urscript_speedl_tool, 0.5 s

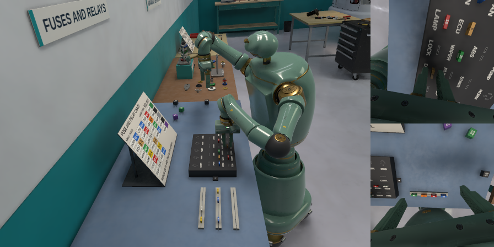R 68 507 1379, 0 100 0, -17 0 99, 110. L 143 709 1061, 0 100 1, -100 0 9, 18. Base. Camera 765, -4 48 88, 100 8 0

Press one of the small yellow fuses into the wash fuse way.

speedl(in_tool([0.000, 0.000, 0.000, 0.00, 0.00, 0.00]), a=5) # right
rq_move(0) # right
speedl(in_tool([0.002, 0.001, -0.026, 0.00, 0.00, 0.00]), a=5) # left
rq_move(220) # left
set_base([0.000, 0.000, 0.000])
